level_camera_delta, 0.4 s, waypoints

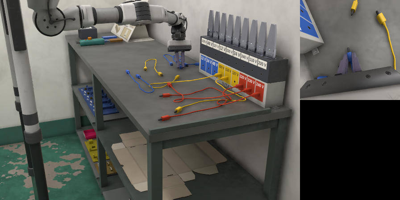R 144 471 1682, 5 91 -42, -99 0 -12, 13. Base. Camera 489, 0 36 93, 100 1 0

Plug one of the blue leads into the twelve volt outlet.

R498460502500460499487 B500500500
